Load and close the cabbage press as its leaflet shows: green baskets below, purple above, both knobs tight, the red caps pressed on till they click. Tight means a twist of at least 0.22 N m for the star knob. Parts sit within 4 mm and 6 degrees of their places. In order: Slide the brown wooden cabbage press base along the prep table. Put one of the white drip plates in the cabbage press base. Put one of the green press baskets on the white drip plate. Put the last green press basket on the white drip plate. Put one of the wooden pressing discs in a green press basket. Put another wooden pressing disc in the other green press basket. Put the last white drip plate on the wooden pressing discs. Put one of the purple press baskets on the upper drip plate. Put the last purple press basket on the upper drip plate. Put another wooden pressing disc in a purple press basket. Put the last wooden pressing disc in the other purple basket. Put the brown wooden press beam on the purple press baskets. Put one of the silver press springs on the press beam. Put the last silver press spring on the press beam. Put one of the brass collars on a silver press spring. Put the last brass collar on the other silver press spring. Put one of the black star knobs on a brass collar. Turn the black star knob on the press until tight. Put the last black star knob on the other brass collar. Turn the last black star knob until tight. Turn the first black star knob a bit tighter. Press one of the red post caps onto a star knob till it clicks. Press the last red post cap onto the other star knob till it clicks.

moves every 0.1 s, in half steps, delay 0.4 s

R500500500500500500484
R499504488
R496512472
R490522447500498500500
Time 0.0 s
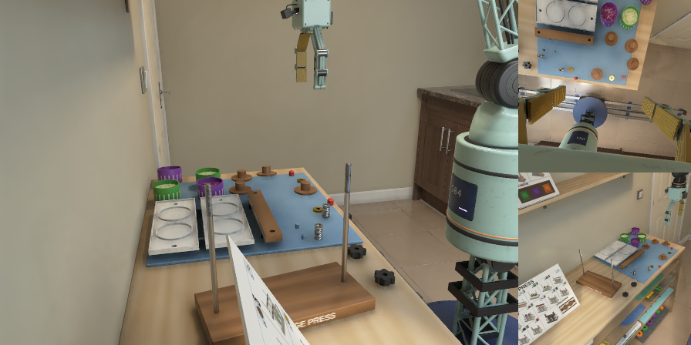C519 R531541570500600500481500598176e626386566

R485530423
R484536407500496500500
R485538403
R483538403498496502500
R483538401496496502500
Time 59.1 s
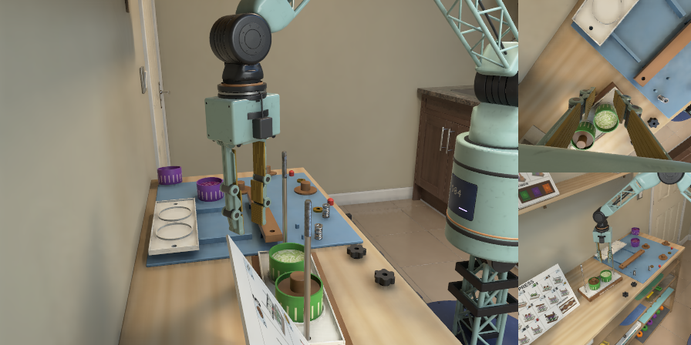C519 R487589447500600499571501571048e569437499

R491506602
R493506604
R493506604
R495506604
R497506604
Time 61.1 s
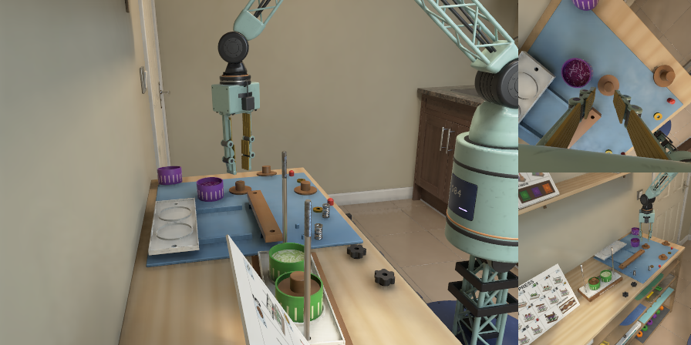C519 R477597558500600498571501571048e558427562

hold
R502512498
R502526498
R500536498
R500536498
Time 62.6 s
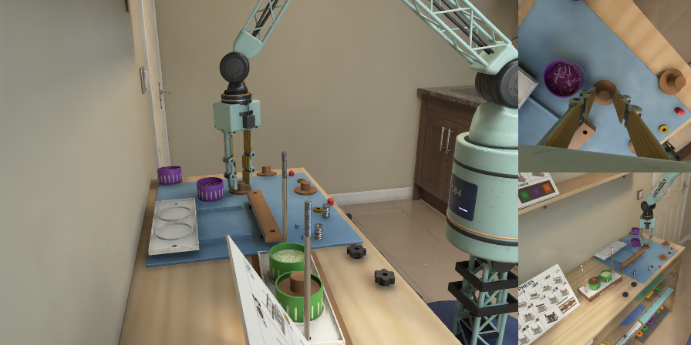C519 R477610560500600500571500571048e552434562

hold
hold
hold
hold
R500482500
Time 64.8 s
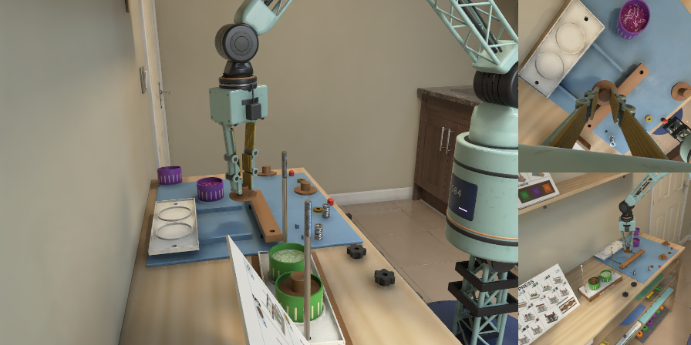C519 R482592501500600502571499571028e564427529

R509488396
R509488398
R513488397
R517488397
R523492399
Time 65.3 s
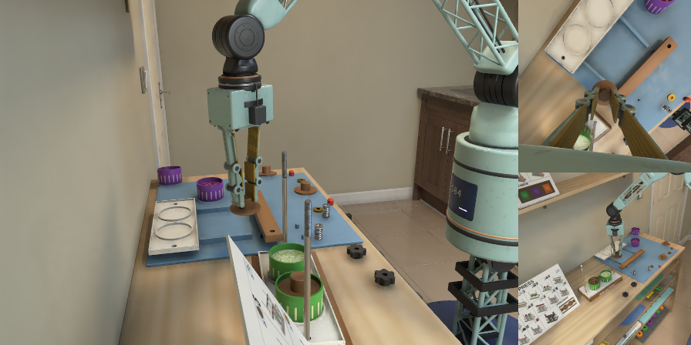C519 R485588472500600502571499570028e568430513

R535494404
R550496413
R565498426
R569506455
R564512480
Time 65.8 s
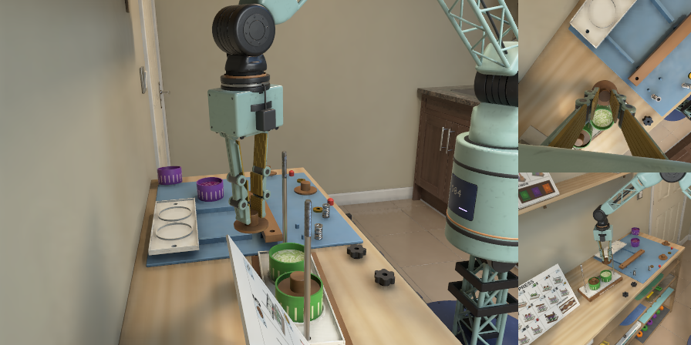C519 R490585443500600502571498571028e571435498

R540520497
R518524501
R504518500
hold
hold
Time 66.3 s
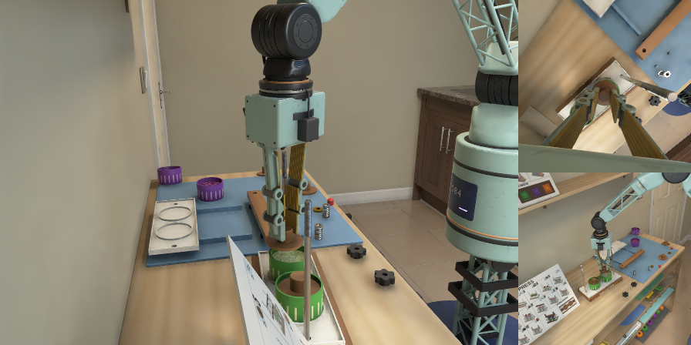C519 R507587430498600501571500571028e581432489

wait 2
R500504502
R500510502
R500516502
R500520500
R500520500
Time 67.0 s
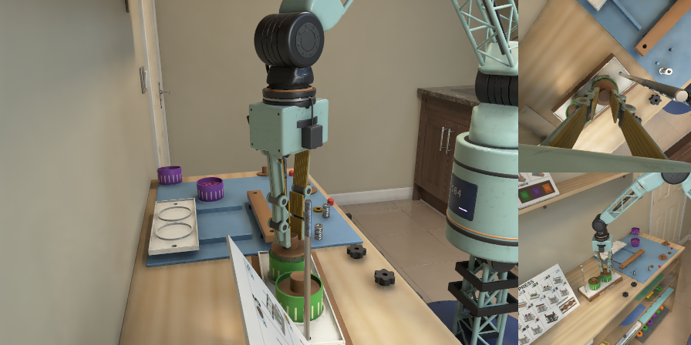C519 R508590430500600501571500571028e580433488

R498516500498500502500
R500508500
hold
hold
hold
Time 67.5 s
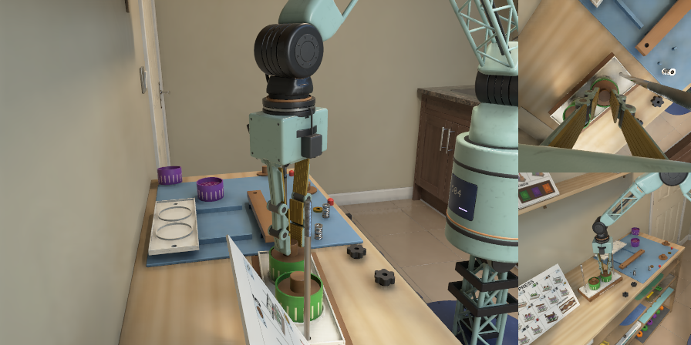C519 R508594430500600501571499571028e579435487

R500500500500500498515
R500500500500500498513
hold
R500500500
hold
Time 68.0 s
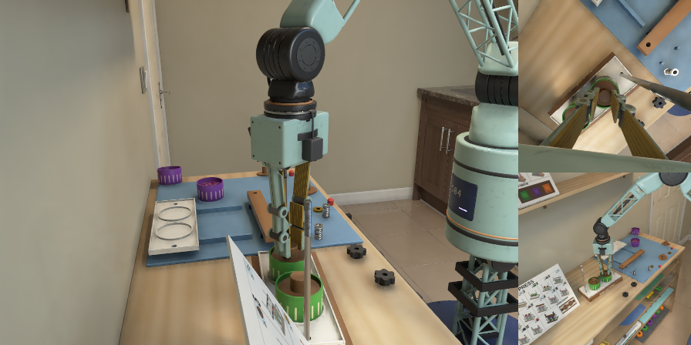C519 R508595430499600500571501571028e579435487

hold
hold
hold
R500482500
R496462500
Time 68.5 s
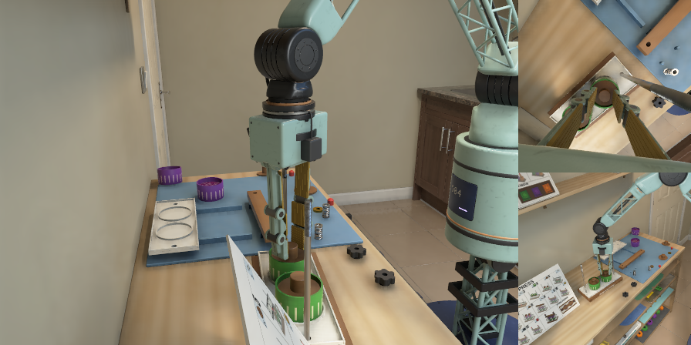C519 R508595430500600500571500571042e578435487

R478456500500504500500
R454466499500508500500
R426484503500512498500
R405494509500516500540
R396504521500520500540
R399506535500522502540
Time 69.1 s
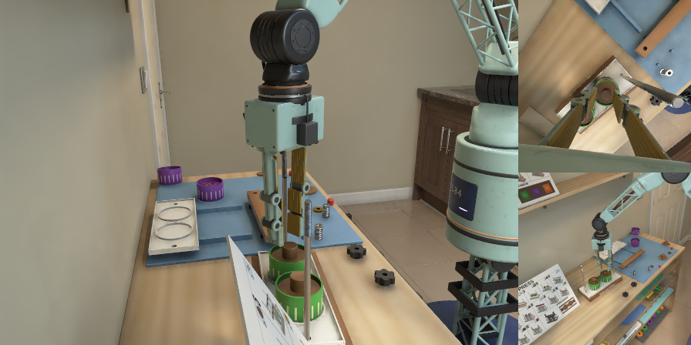C519 R505588430500600500572500569042e580433489

R410510554500522502540
R423514571500522504540
R440518586500522504526
R455518595500522504500
R471520602500520504500
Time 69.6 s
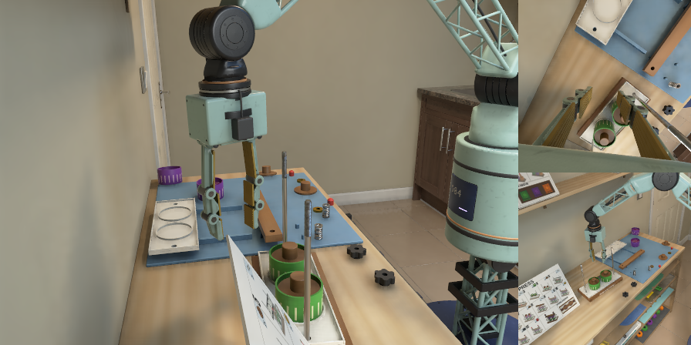C519 R479587436502600500583498556072e566444492

R483520605500518502500
R491518606500516502500
R493518606502516502500
R493520604502516500500
R493520602502516500500
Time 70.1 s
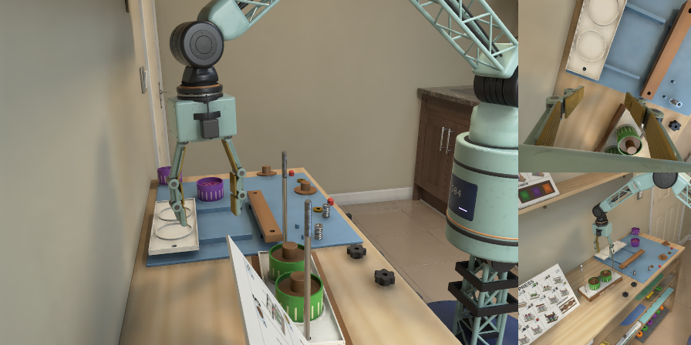C519 R466592461501600499593500538105e557446505

R493518594502514500500
R495518576504510500500
R497524548504506500500
R499528520
R500516504502502500500
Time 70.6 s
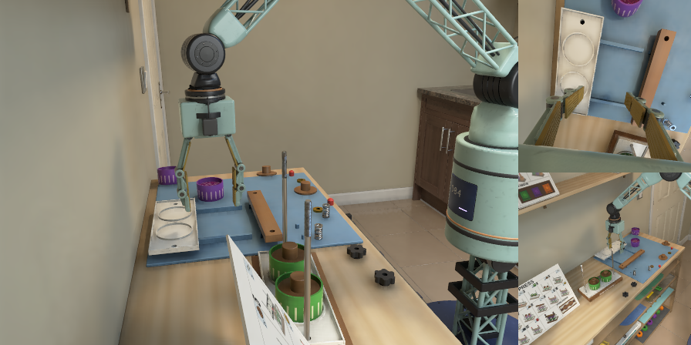C519 R464597490500600498597501523105e554441521

R500506500
R502498500502500500500
hold
hold
hold
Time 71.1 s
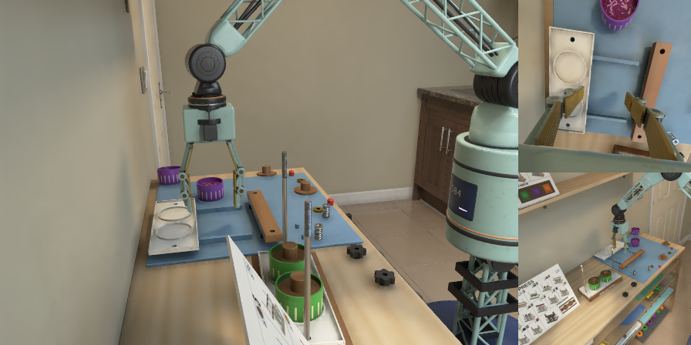C519 R464602499500600499598500518105e551442527

R498512500
R498526498
R500532498
R502528500
R506518500500500500500
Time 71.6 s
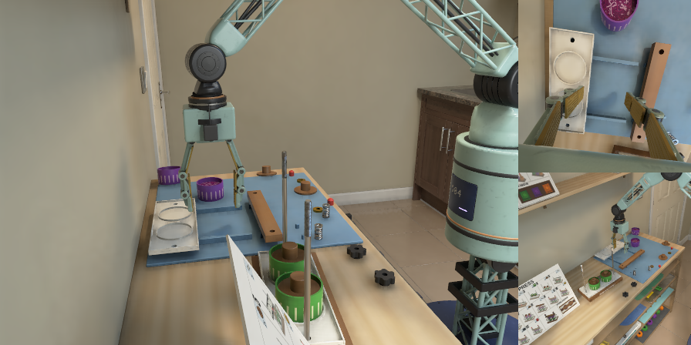C519 R464602499500600500598500518105e551442526

R510510503
R516502503
R516500503
R510500501
hold
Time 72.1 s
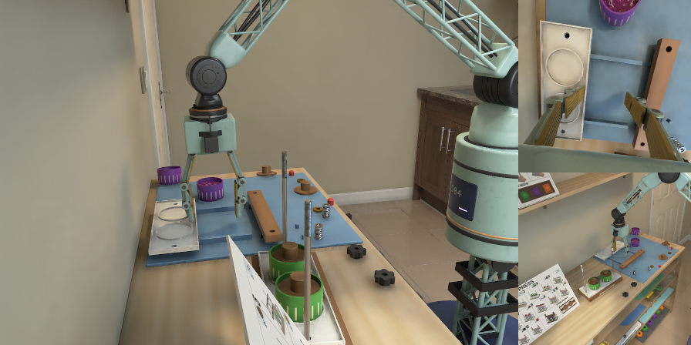C519 R464609499500600500598500518105e548446525

hold
hold
R498486500
R494474500500500500519
R478470496
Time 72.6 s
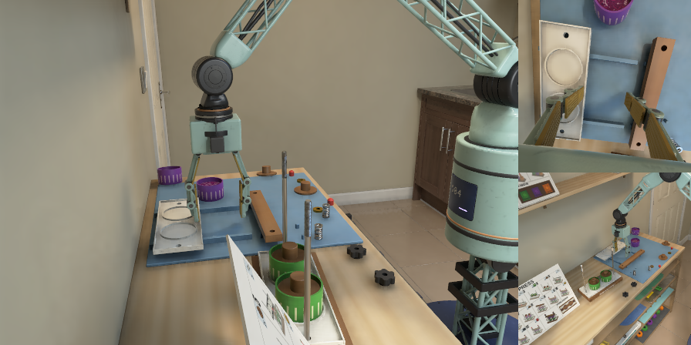C519 R467609499500600500598500518105e550444525

R457478491500500498500
R435490487
R421500486
R421504486
R431504487
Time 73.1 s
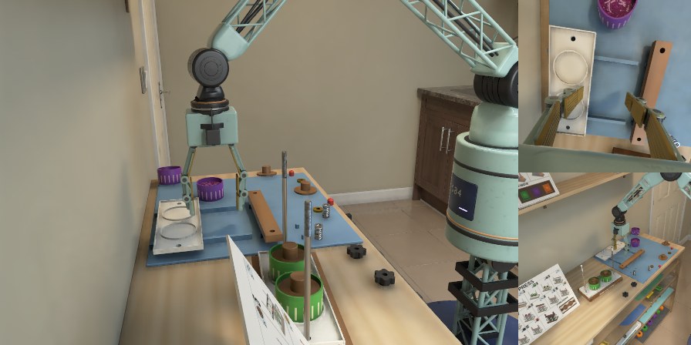C519 R464604499500600500598500518112e551443526

R449502490
R466502494
R484500499
hold
R500502500500500502500
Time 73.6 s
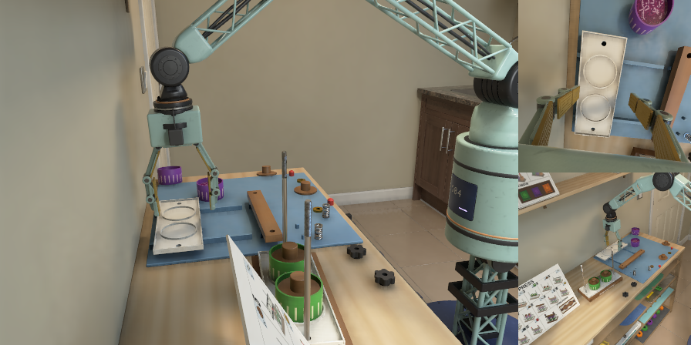C519 R444604495502600500598498518124e541458524

hold
hold
hold
R500510502
R500520502
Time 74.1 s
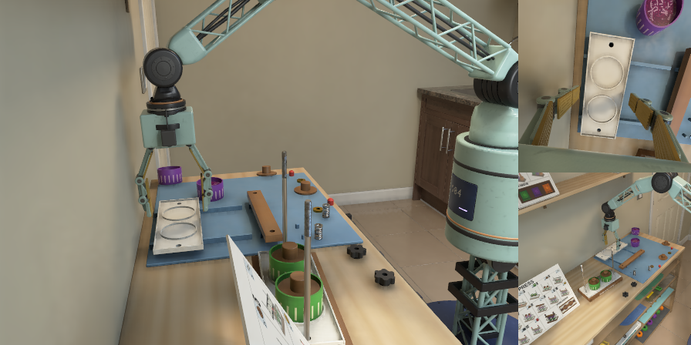C519 R441604494501600500598499518124e539461524

R498528500500500502500
R498526500
R500522500
R500516500
R500508500
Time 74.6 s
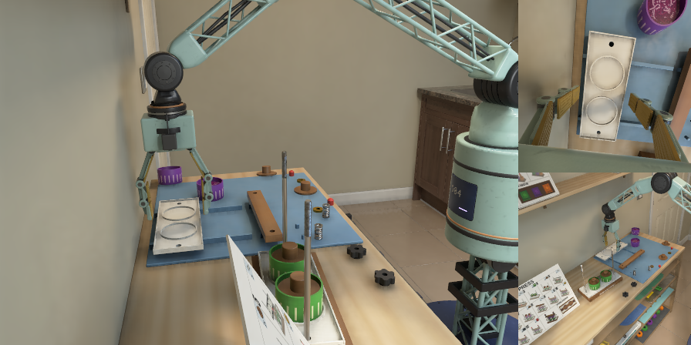C519 R441607495501600500598499518124e538462524

hold
hold
hold
R500500500500500500476
hold
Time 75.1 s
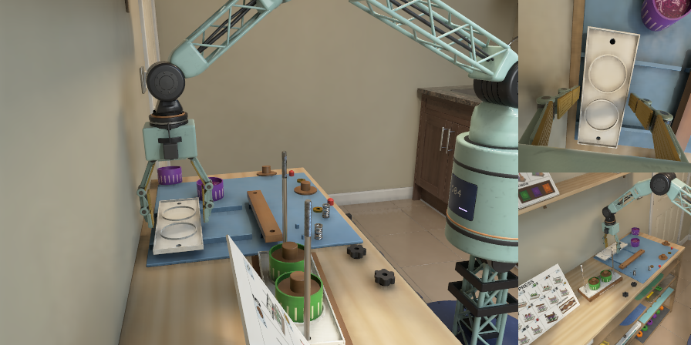C519 R441611495500600500598500518124e537464523

hold
hold
hold
hold
hold
hold
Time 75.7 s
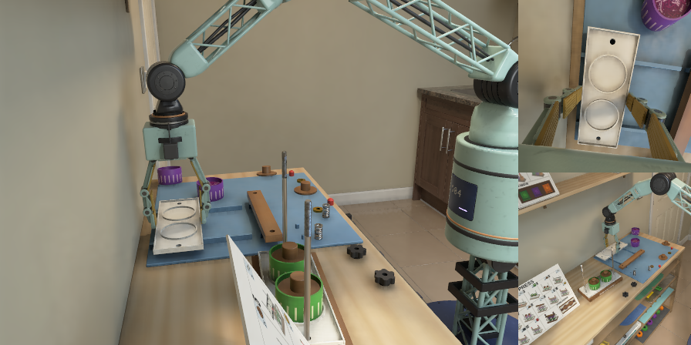C519 R441611495500600500598500518109e537464523

R500480500
R504456500
R524430500
R546416499
R564412496
R573414495500502498500
R579420495
R578420497502502494500
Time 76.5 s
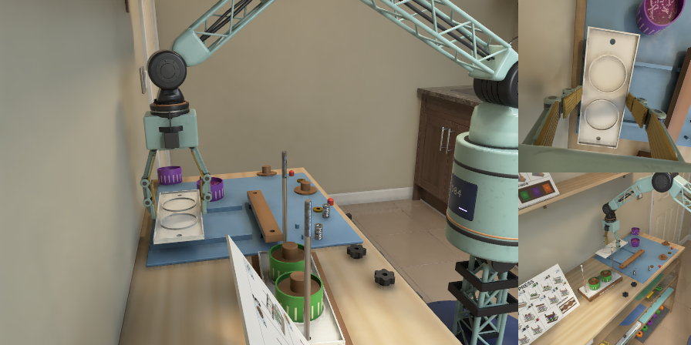C519 R443603495500600500598500518109e541458524

R578420497
R577422495502502494500
R577420495500502494500
R577422493500502494500
R577424489500502494500
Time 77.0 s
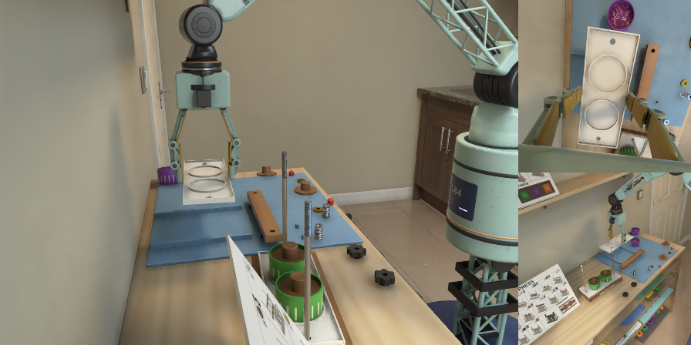C519 R463580494497600500599503517109e560432526

R578424479
R575428463502502494500
R570436445
R561452428500502496500
R550464413500502496500
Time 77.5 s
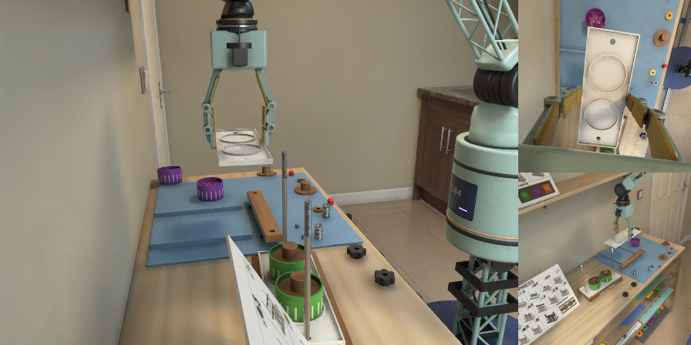C519 R484559492498600500599502515109e581413529

R537478400500502496500
R527488394
R518500391498502498500
R512508389
R508510388
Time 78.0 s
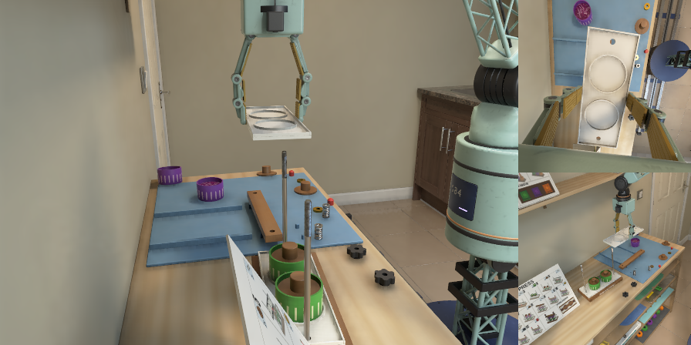C519 R502543476498600501599501512109e596404524

R510510390496502500500
R508510390
R507510392
R507510404496500502500
R506512420
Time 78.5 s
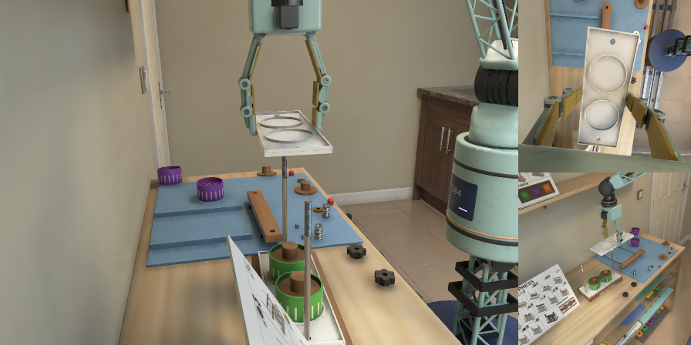C519 R507543446500600502599499511109e595411508

R501518452
R500524478
R498516496
hold
R500496502
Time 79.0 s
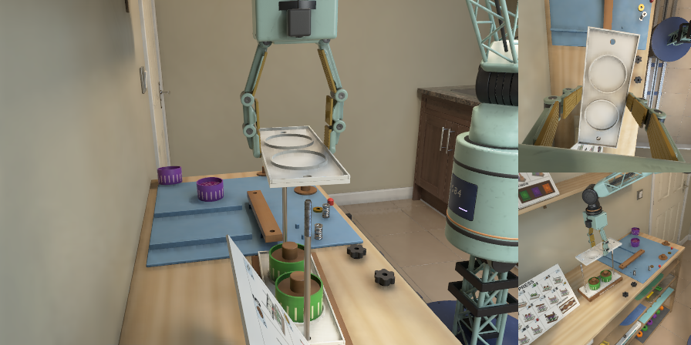C519 R509546419500600502600500509109e592421492

hold
hold
R500504500500502500500
R500510498
R500512498
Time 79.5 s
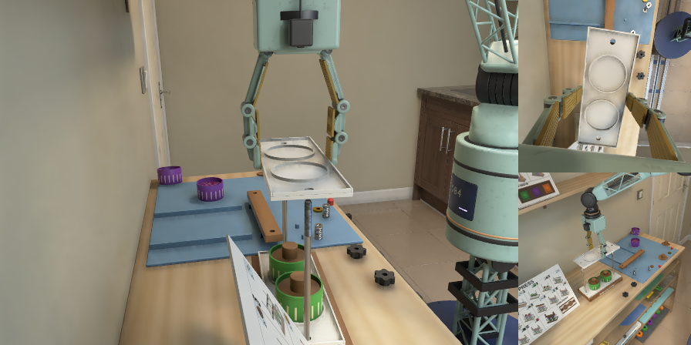C519 R509549417500600500600500510109e592422490

R500510500
R502510500
R502510500
hold
hold
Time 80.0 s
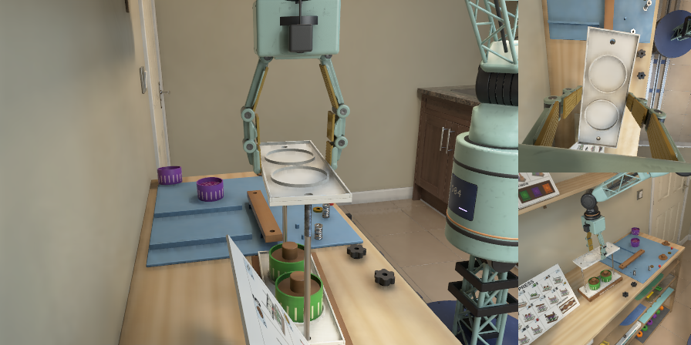C519 R509551416500600500600500509109e591423490

hold
R498514500
R498532500
R500550500
R502560502
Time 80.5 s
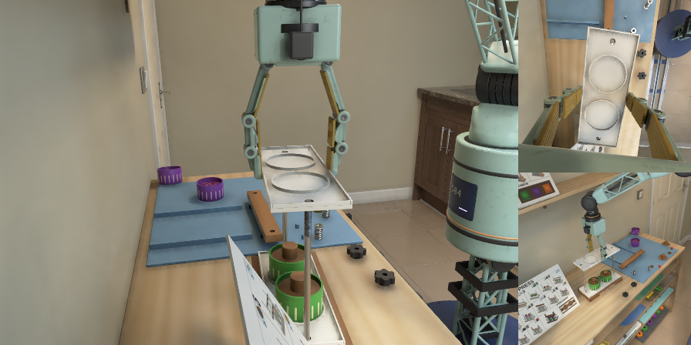C519 R510553416500600500600500509109e591423489

R500564500500500500500
R500564500
R500562500
R500564500
R500562500
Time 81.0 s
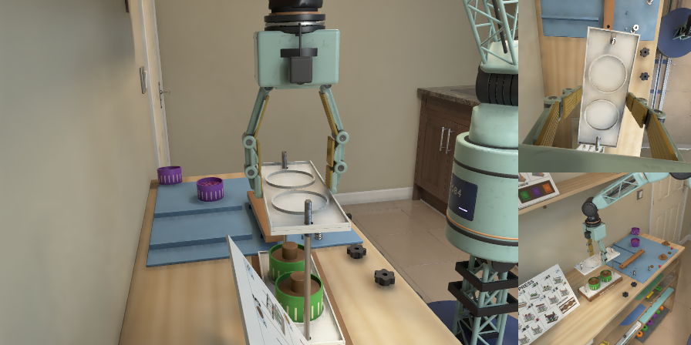C519 R509563416500600500600500509109e588427487

R500562500
R500554500
R502544502
R500532500
R500520500
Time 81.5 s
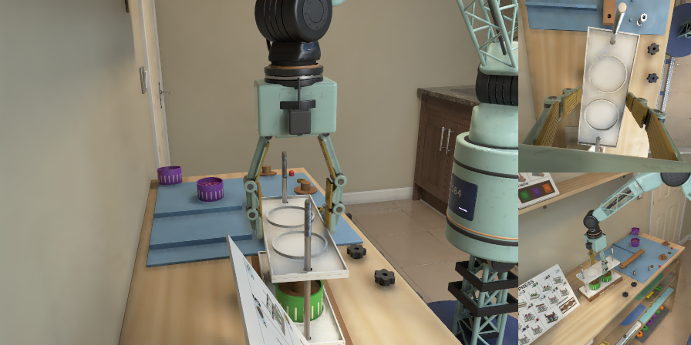C519 R509581416501600501600499509109e583434483

R500506500
hold
hold
R500504500500500500514
R500504500500500500512
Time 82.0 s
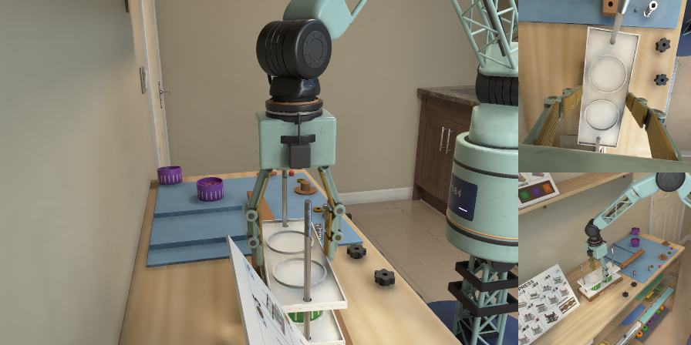C519 R509593416500600500600500509109e580439480

hold
hold
hold
hold
hold
hold
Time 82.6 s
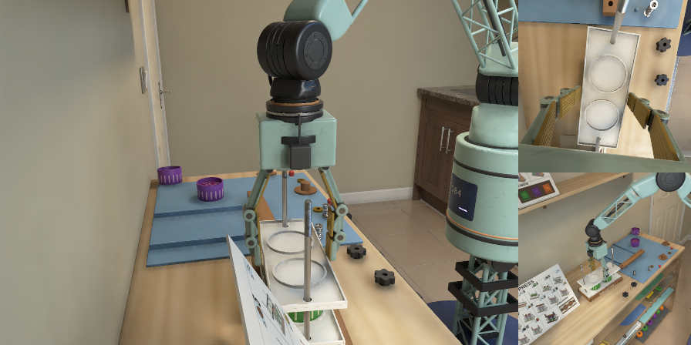C519 R509593416500600500600500509122e580439480

R500482500
R500464506500502500474
R496460526
R488472551
R483484577
R479488595
R475494603
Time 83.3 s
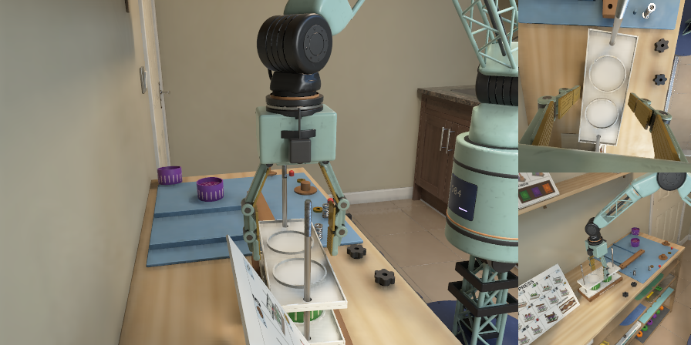C519 R509589417500600500600500508121e582437481

R471498602
R471500600
R469500600
R465500598
R463502598
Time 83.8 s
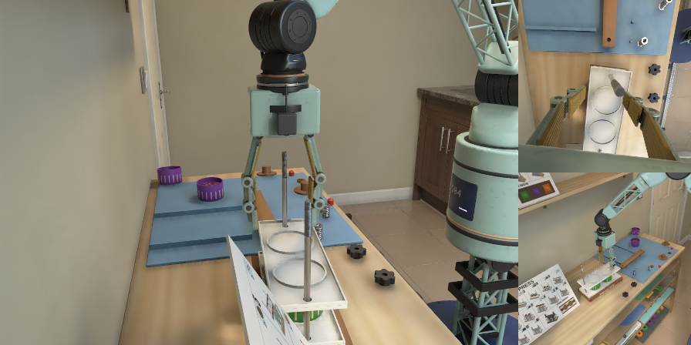C519 R504584438500600499600501508096e580428495

R459504597
R457504597
R457508595
R455508595
R453508595
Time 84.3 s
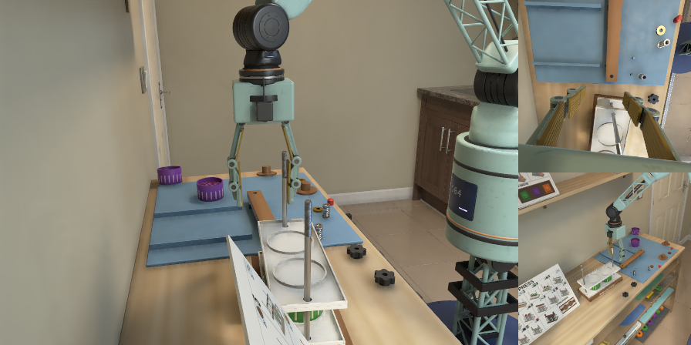C519 R495585466500600499600500508096e575424510

R453510593
R453510593
R451508593
R453508593
R454508591
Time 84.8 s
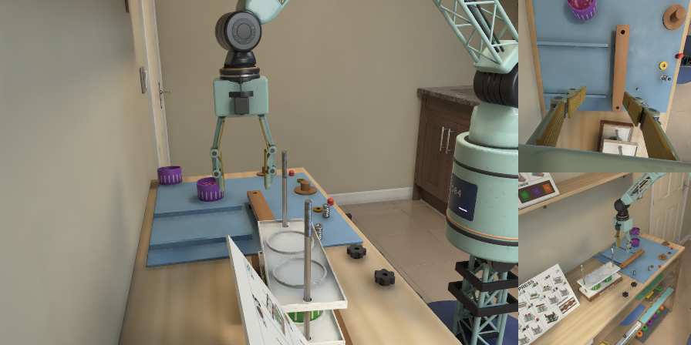C519 R483586493501600499600499508096e567425525

R451508593
R451510593
R451510593
R456508591
R460510581
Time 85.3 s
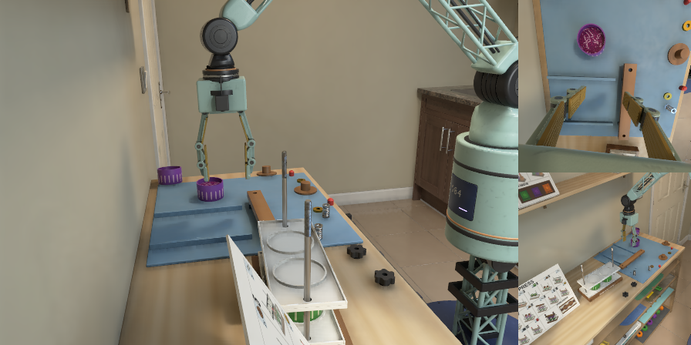C519 R470589519501600499600499508096e559430539

R467512564
R479518539
R491524515
R498516504
hold
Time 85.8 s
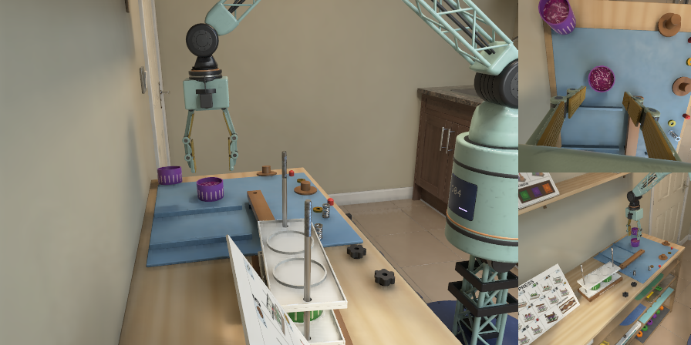C519 R458591544501600499600499508096e551436553

hold
hold
hold
hold
R500512500500498500500
